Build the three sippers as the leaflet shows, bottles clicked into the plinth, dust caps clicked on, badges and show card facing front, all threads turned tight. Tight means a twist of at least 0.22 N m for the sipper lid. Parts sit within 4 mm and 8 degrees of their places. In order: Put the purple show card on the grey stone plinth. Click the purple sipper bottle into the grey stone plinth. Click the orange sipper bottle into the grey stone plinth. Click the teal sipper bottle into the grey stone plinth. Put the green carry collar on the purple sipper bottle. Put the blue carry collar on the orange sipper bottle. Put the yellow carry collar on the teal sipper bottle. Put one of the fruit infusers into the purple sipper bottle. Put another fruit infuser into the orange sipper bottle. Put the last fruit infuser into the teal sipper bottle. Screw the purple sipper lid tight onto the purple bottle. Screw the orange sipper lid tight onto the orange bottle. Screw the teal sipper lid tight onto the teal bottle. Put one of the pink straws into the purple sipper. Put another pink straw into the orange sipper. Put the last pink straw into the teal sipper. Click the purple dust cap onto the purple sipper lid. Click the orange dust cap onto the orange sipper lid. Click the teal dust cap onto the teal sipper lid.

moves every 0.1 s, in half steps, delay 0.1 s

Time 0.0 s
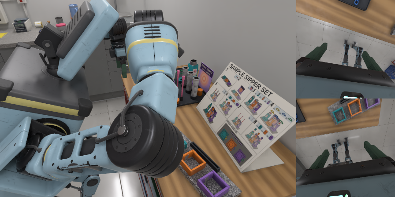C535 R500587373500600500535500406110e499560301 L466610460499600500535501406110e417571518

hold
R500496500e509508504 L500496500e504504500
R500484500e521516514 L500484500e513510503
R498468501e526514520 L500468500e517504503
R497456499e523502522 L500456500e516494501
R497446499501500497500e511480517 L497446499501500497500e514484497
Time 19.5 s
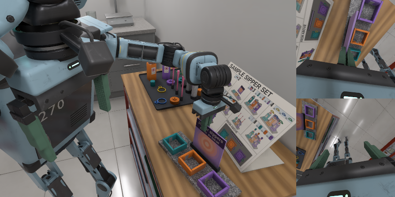C535 R473556305500600500453500412110e420536260 L551628377500600499413499450003e526584449

L500506500
hold
hold
L501504502500500500515
hold
L500502500
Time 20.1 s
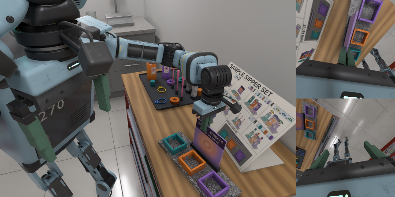C535 R473556305500600500453500412110e421536260 L551629377499600500413499450011e526584449

hold
hold
L500500500
hold
hold
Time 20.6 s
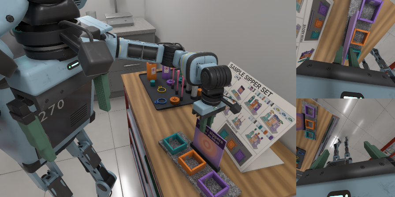C535 R473556305500600500453500412110e420536260 L551629377500600500413500450018e526584449

hold
hold
L500488500
L500476500
L500464500
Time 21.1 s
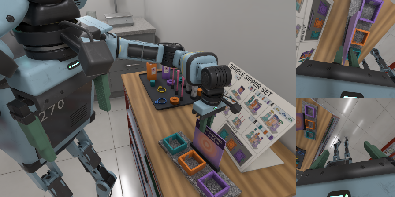C535 R473556305500600500453500412110e420536260 L551626377500600499413500450018e526583449

L496462506500500500540
L488460524500500500540
L478464549500500500532e496480549
L469476576
L461492594
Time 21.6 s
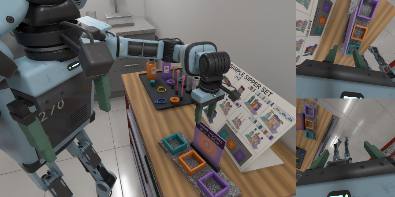C535 R473556305500600500453501412110e420536260 L547617386500600499413500450060e525579459

L456504603
L459506604
L462506605
L464506609
L465506608
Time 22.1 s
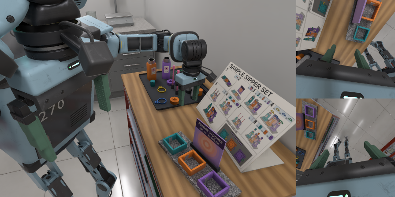C535 R473556305500600501453501412110e420536260 L537618412500600499413500450060e513577487

L468506609
L473506609
L474506608
L477506608
L480506609502498499500
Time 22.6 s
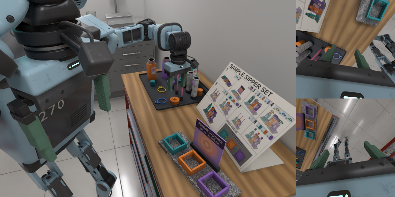C535 R473556305500600500453501412110e420536260 L530619441500600499413499450060e490567510

L481506611e399456552
L482506610e403458539
L488504612e407460530
L490504611e416464521
L492504612e424472514
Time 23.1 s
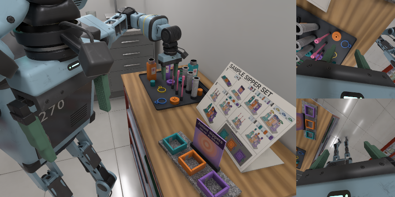C535 R473555305500600500453501412110e420536260 L525621473500600499414500449060e464555520

L495508613e435478509
L497506612e446484505
L499504613e457488504
L501504612502498499500e468494503
L504506613
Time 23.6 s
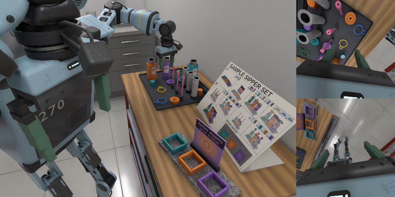C535 R473555305500600500453501412110e420536260 L524622504500600499414500449060e451551522

L506508612
L507508611
L512508611
L513508608
L514508596
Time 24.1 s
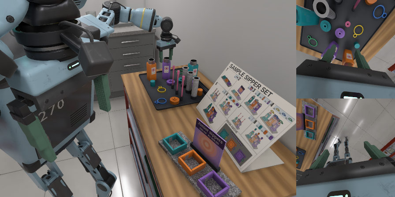C535 R473556305500600500453501412110e420536260 L526624531500600499414499449060e452553522

L512506581
L512504559e522520500
L509504540
L506502521
L502500513
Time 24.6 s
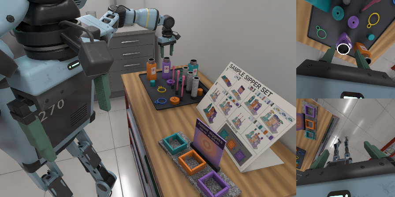C535 R473556305500600500453501412110e420536260 L528626548500600499414499449060e458556522

hold
hold
hold
hold
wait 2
L500510500500498500500
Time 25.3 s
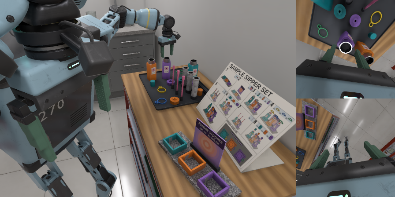C535 R473556305500600500453500412110e420536260 L529625549500600500414500449060e458556522

L498522501500496500500
L500532500
L500534500
L500530500
L500522500
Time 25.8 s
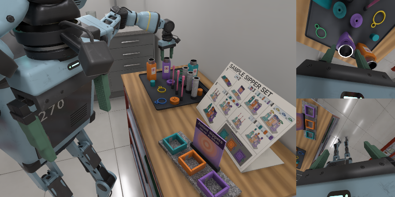C535 R473556305500600500453500412110e420536260 L528633549500600500415500447060e459558522

L500512500
L500508500
hold
hold
L500500500500498500460
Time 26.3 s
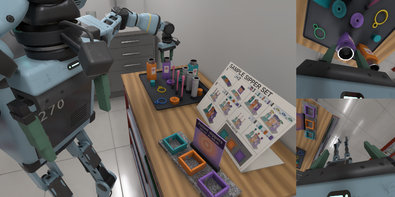C535 R473556305500600500453500412110e420536260 L528635549500600500415500447060e460558522

L500500500500498500460
L500500500500500500460
L500500500500502500460
L500500500500500500490
L500500500499500498490
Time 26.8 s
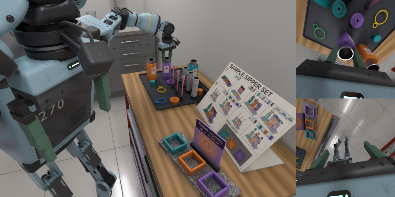C535 R473556305500600500453500412110e420536260 L528635549500600500415499447043e460558522

L500500500499500498490
hold
hold
L500500500500500500500
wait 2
L500488500
L499474498
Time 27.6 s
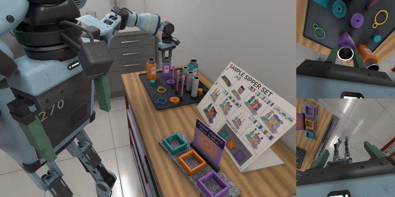C535 R473556305500600500453500412110e420536260 L528634549500600500415500447043e459558522

L494460483500502500500
L484454461
L474460432500504500500
L467470409500508500500
L467482396500510500500
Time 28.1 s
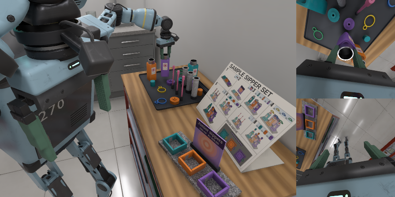C535 R473556305500600500453500412110e420536260 L523624533501600501413501451043e449552522

L469490392498510501500e463488499
L471496391498512501500e472494499
L473496390498512501500e481492498
L476496391498514501500e490492498
L479496389498514501500e504496500
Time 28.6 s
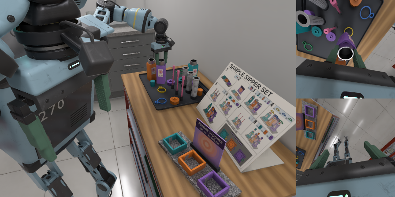C535 R473556305500600500453500412110e420536260 L516623507501600500408501460043e443549522

L481498388498514501500e516500501
L483496387498516501500e527502500
L487498387498518501500e543510500
L492496387500518500500e556516500
L494494388500516500500e571522497
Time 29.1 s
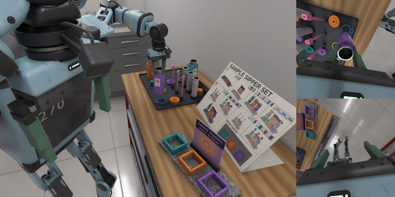C535 R473556305500600500453500412110e420536260 L512622474500600500403501475043e452550522

L495498390499516503500e586530492
L501496387498518501500e598538486
L503496388498518501500
L508496388500518500500
L510496389500518500500
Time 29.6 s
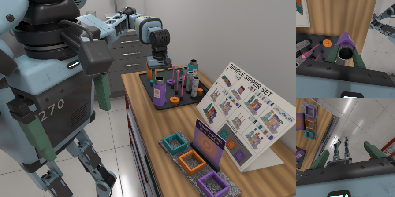C535 R473556305500600500453500412110e420536260 L513621447500600500401500490043e479561516

L512496388500520500500
L517496388498518501500
L520496391498518501500
L523496392499518498500
L526496392499518498500e581534395
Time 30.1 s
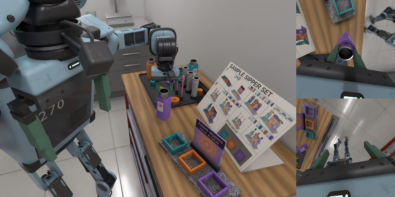C535 R473556305500600500453500412110e420536260 L518620415500600500400500508043e508577493

L530496392500518500500e570524392
L533494393500518500500e559518391
L536496394497516499500
L538498395497516499500
L541498396500516500500e532486400
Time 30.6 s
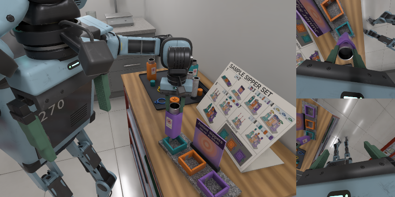C535 R473556305500600500453500412110e421536260 L526619389500600500403500522043e523582464

L545496398500514500500e526474401
L549496398499514498500e518482403
L551498402499514498500e510492401
L554498403499512498500e503490402
L556498404497510499500e496486401
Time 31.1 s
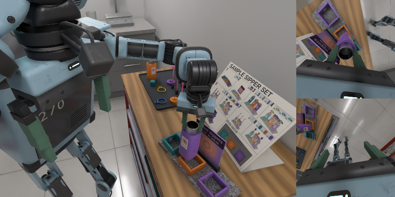C535 R473556305500600500453500412110e421536260 L539619362499600501406499535043e527577436

L556500408497510499500e489484400
L553502419499508498500
L546504432499506498500
L535508450
L527506468499502498500
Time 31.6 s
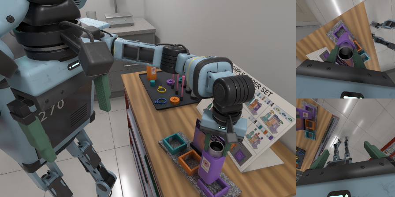C535 R473556305500600500453500412110e420536260 L552620341499600500409499541043e523574412

L517504485499502498500
L510502493
L505502497
hold
hold
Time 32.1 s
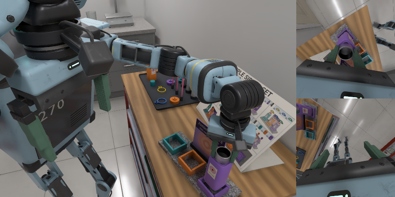C535 R473556305500600500453500412110e420536260 L554621339500600500409500542043e521573409

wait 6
L497508499
L497518499498498501500
L500524500
L501524502
L500532500
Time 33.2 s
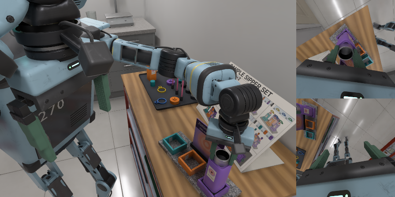C535 R473556305500600500453500412110e420536260 L554625339500600499409500541043e521576409

L500540500
L500534500
L500526500
L499522498
L499524498
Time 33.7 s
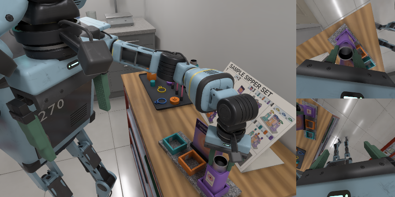C535 R473555305500600500453500412110e420536260 L553631339500600500409500541043e521579409

L502526499
L500522500
L500512500
L500502500
L500496500
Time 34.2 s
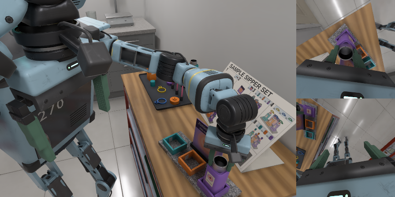C535 R473556305500600500453500412110e421536260 L553631339500600500409500541043e521579409

L500494500
hold
hold
hold
hold
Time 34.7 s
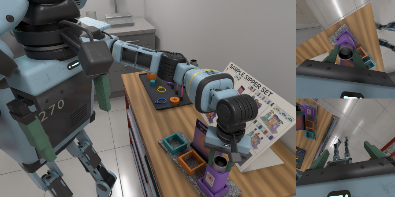C535 R473555305500600500453500412110e420536260 L553631339500600500409500541043e521579409

L500496500
L500498500500500500513
L500500500
hold
hold
hold
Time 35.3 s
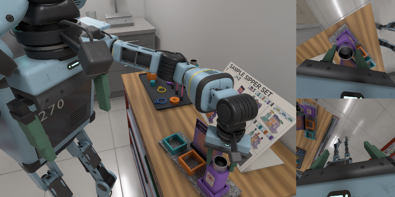C535 R473556305500600500453500412110e420536260 L554631339500600500409500541056e521579409

hold
L500488500
L500476500
L499466503
L497464508501500502504e505478511
L493460530e516480537
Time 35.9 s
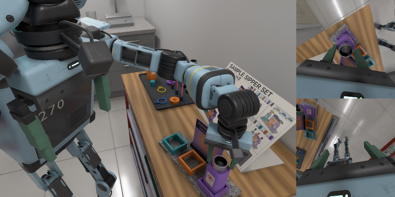C535 R473556305500600500453500412110e420536260 L553624340500600500409500541060e522576410

L486460556e524488569
L480474584
L475486600
L473496609
L473498609
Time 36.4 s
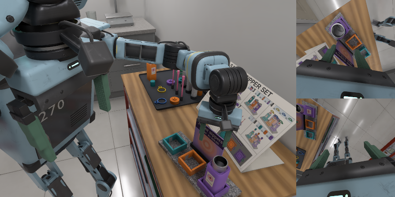C535 R473556305500600500453501412110e421536260 L548618361500600499409500541060e527576435

L473500610
L473502609
L473502609e481498611
L473504609
L473504609500502500500
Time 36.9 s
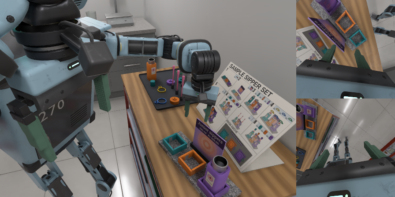C535 R473555305500600500453501412110e420536260 L541618390500600499409500541060e524577464

L471508609
L473506610
L473506609
L473506609
L474506608
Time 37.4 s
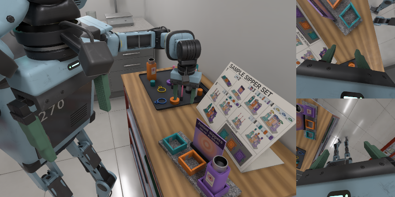C535 R473556305500600500453501412110e420536260 L533620419500600499409500542060e509574492

L474504608
L473506606502502499500
L472506607
L472506607
L473506609e395460554
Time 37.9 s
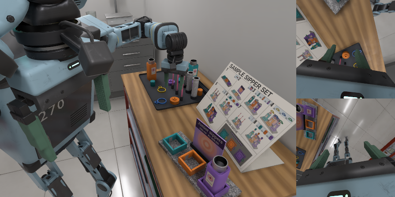C535 R473556305500600500453501412110e420536260 L526621448500600500410500543060e485564513

L474504608e398464541
L474504608e397466532
L474504608e400466524
L474506608500502500500e405472517
L474504608e412476509
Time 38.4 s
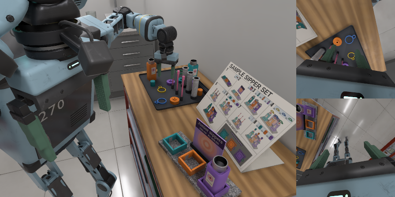C535 R473556305500600500453501412110e420536260 L520622474500600500410500543060e457555522

L474506608e419480504
L474506608e428484499
L473504609502500499500e436488497
L474504608e445494497
L474506608e453498497
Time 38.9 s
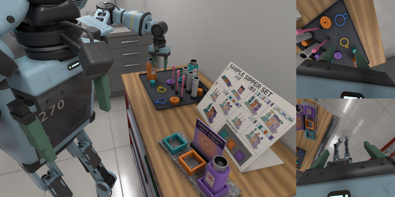C535 R473555305500600500453501412110e420536260 L512624506500600499410500544060e438552522

L474506608e461500495
L474504608e469502496
L472506604
L476504593502502499500
L481504577
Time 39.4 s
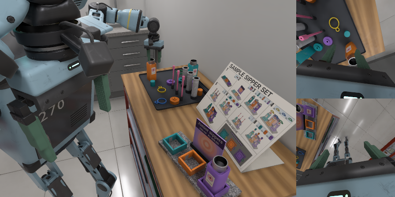C535 R473556305500600500453501412110e421536260 L505625531500600499410500544060e431553521

L486502556
L491502539
L494500523
L497500513
hold
